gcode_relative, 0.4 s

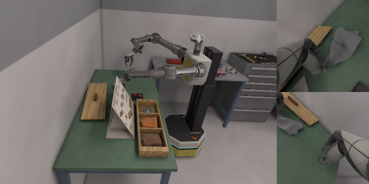R 694 -193 162, 0 0 -100, 99 17 0, 13, tips 15 30 134, 16 72 136, 7 47 80, -11 44 72. L 785 170 52, 0 0 -100, -93 37 0, 16, tips 15 -28 134, 16 -73 135, 7 -47 80, -11 -43 71. Base. Camera 814 1566 866, -12 -85 -51, -99 10 7

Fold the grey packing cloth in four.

T1 G91 G1 X0.0 Y0.0 Z0.0 A0.0 B0.0 C0.0 S13.1
T2 G91 G1 X1.4 Y2.0 Z-2.8 A0.0 B0.0 C0.0 S15.8
